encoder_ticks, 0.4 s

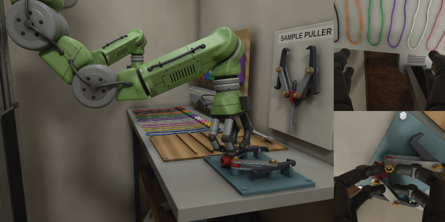R joints 12 -5 35 82 122 137 85, 488 -314 46, 7 -13 -99, 87 48 0, 16, tips 18 -16 130, 18 16 131, -18 15 130, -18 -14 130. L joints 27 -32 79 69 65 -154 129, 393 355 119, 0 0 -100, 0 -100 0, 126, tips 18 74 147, 18 -74 147, -18 -74 147, -18 74 147. Torso joints 788. Base. Camera 153 -828 259, 30 94 -18, 95 -31 -1
2189,1996,2446,2983,3436,3602,3015,16,18,-16,130,18,16,131,-18,15,130,-18,-14,130,2353,1683,2942,2829,2793,292,3512,126,18,74,147,18,-74,147,-18,-74,147,-18,74,147,788,0,0,2048

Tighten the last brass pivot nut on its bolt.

2215,1956,2501,2960,3573,3530,2433,15,18,-15,130,18,16,131,-18,15,130,-18,-15,130,2353,1684,2941,2829,2793,292,3512,126,18,74,147,18,-74,147,-18,-74,147,-18,74,147,788,0,0,2048
